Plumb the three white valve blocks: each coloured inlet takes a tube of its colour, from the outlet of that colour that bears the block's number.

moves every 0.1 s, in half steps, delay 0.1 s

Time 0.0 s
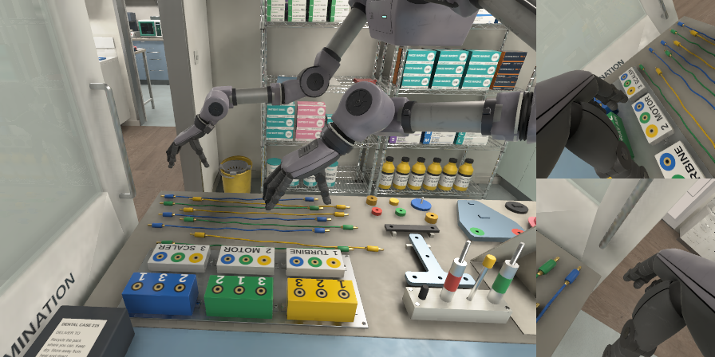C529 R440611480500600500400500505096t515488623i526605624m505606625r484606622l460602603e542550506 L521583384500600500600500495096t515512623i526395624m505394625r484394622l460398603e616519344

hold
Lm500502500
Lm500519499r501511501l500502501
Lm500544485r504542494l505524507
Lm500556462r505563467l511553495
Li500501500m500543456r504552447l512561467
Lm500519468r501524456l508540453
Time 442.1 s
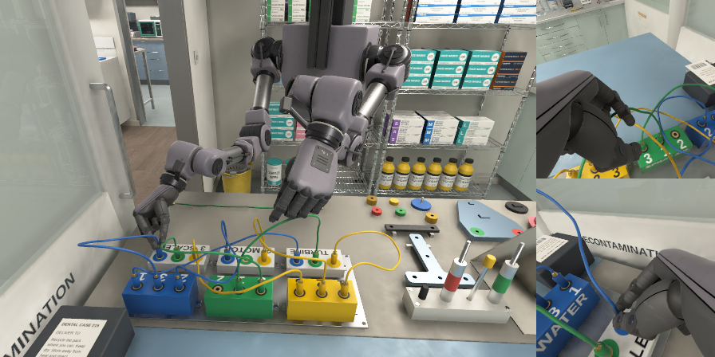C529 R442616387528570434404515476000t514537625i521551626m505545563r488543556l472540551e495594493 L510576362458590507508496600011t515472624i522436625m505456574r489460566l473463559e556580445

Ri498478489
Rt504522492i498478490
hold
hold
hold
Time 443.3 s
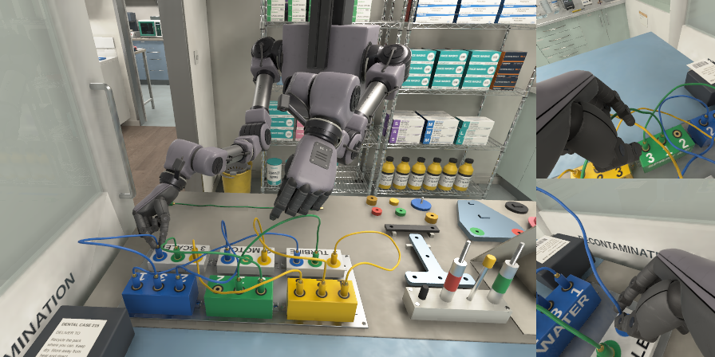C529 R442615386527570434404515476000t514536624i521554626m505544569r489540562l473539554e495593493 L510575362461592506507497600011t515472624i522436625m505456574r489460566l473463559e555579445

R498496507t501493500i501508499m500499504r500500503 L498486501495500489500
R497490511t500498500i500502500 L498486501497500488500
R494482516502500501500 L498486501497500490500
R486466526510500506500 L498488501497500490500
R483452536522500511500i500499500 L498486501495500489500
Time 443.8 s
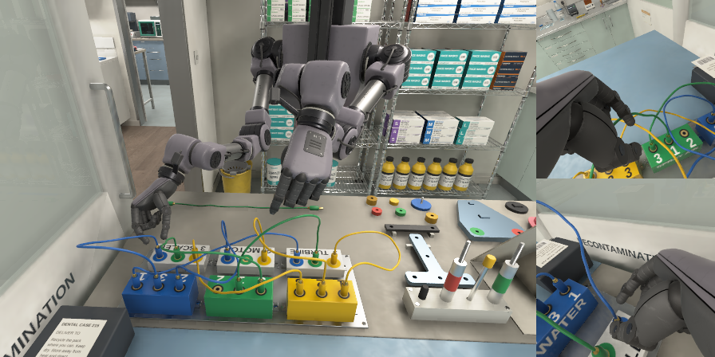C529 R441612389527571435404514476012t515528624i522565626m505543574r489540566l473537560e495593493 L510571362470595503507499600011t515472624i522436625m505456574r489460566l473463559e551575445

R478432541533500516500 L498488501495500489500
R478416541543498521500 L498488501495500489500
R482410532544492525500 L498486501497500490500
R489412520542484526500 L498486501497500490500
R498424501535472524500 L498488501497500488500
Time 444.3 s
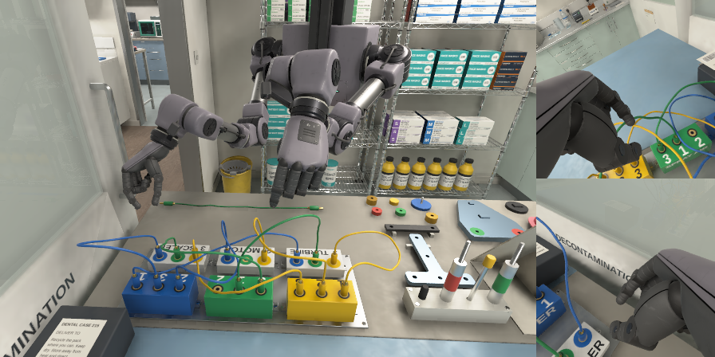C529 R436596399515589458403506477011t515528624i522565626m505543574r489540566l473537560e493586487 L510568362478598500507502600011t515472624i522436625m505456574r489460566l473463559e548572445

R505432486529464521500 L498488501495500489500
R510442476524460520500 L498486501495500491500
R513450472519462518500 L498488501497500490500
R510462476514470513500 L499492502498500492500
R506474486508480508500 L498496501
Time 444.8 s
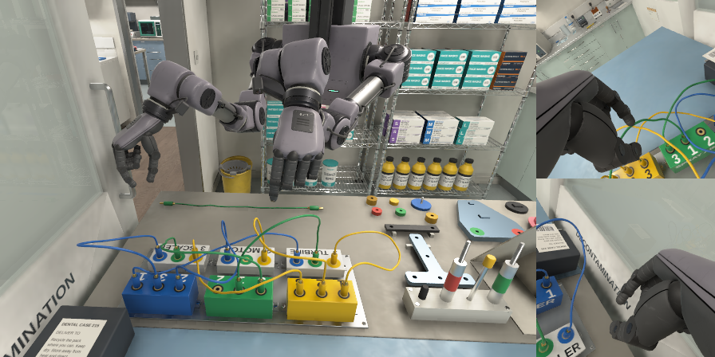C529 R437578396504599486415496447011t515528624i522565626m505543574r489540566l473537560e490571479 L510565362488599497507504600011t515472624i522436625m505456574r489460566l473463559e546568446

R503490495503490503500 L500498500499500498500
R501498498
hold
R500500500500500500500
R500500500
B496496501
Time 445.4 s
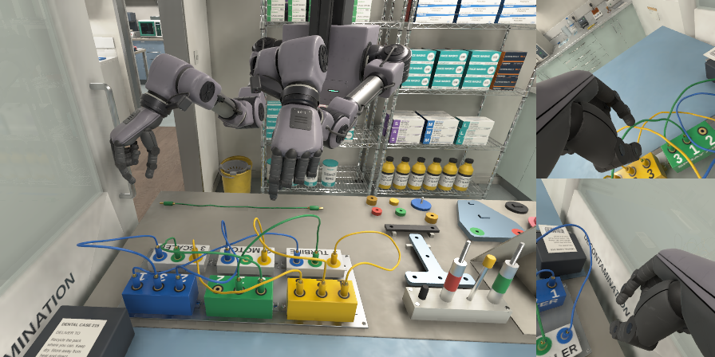C529 R437576395502599489419495441011t515528624i522565626m505543574r489540566l473537560e490567478 L510564362489599496508505600011t515472624i522436625m505456574r489460566l473463559e545567446

B487489502
B477481504
B468474506
B461467508
B455462509
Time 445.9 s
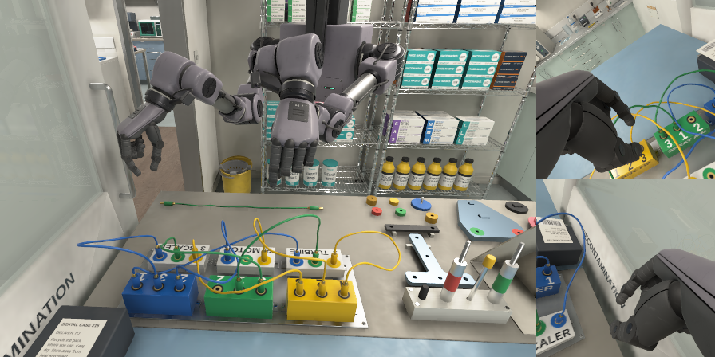C529 R437576406503599489420495440011t515528624i522565626m505543574r489540566l473537560e488567487 L510564374489599496506505600011t515472624i522436625m505456574r489460566l473463559e544567456

B450458509
B448457510
B446455511
B448456510
B451459509
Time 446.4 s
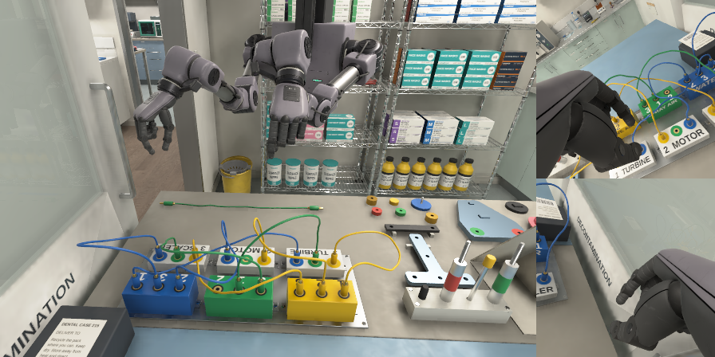C529 R435576435503599489422495438011t515528624i522565626m505543574r489540566l473537560e484567517 L509564406489599496503505600011t515472624i522436625m505456574r489460566l473463559e541567488

B457464508
B462469508
B470475506
B479482504
B489490502
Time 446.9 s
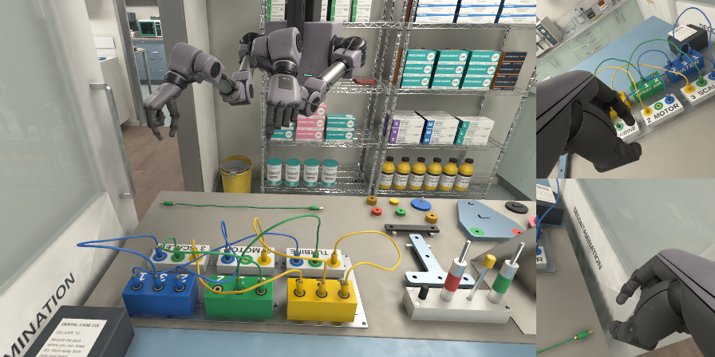C529 R433576458503599489424495436011t515528624i522565626m505543574r489540566l473537560e479567543 L508565431489599496500504600011t515472624i522436625m505456574r489460566l473463559e537567515

hold
hold
hold
hold
hold
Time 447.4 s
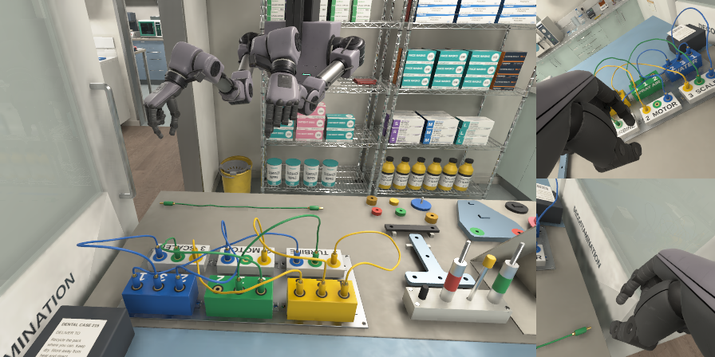C529 R432576459503599489424495435011t515528624i522565626m505543574r489540566l473537560e478567546 L508564432489599495500505600011t515472624i522436625m505456574r489460566l473463559e536567518

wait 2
R499500502 L499500502 B501501500
R494500508 L494500508 B502503500
R489500513 L489500513 B504506501
R488500518 L486500518 B505509501
R489500520 L486500518 B506510501
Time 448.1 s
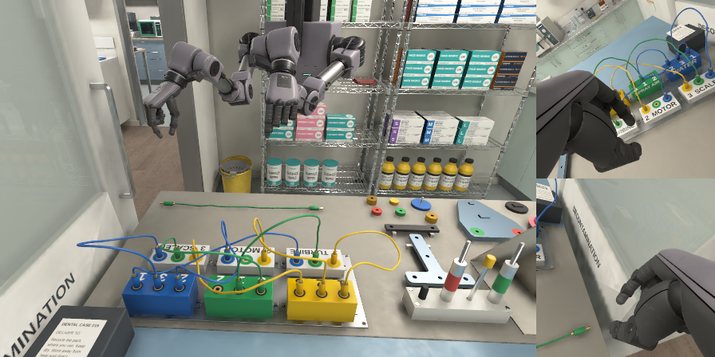C529 R432576460503599489424495435011t515528624i522565626m505543574r489540566l473537560e479568545 L507564433489599495500505600011t515472624i522436625m505456574r489460566l473463559e536568518

R490500515 L489500513 B505508501
R492500510 L492500508 B503505501
R495500505
hold
hold
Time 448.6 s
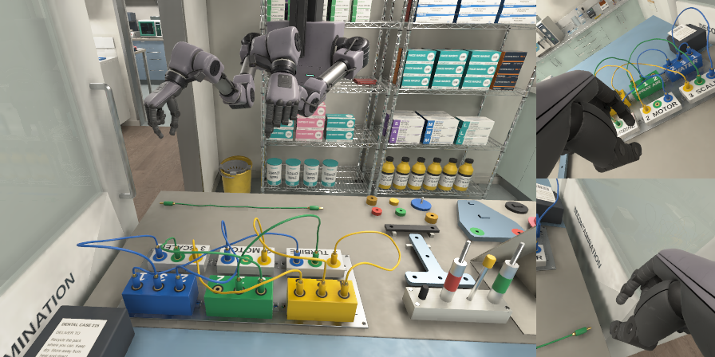C529 R433576459503599489424495435011t515528624i522565626m505543574r489540566l473537560e480571543 L508564432489599495499505600011t515472624i522436625m505456574r489460566l473463559e536568517

L500500500
hold
hold
R501522496502492508500
R499548490505482517500
R501584481509470526500
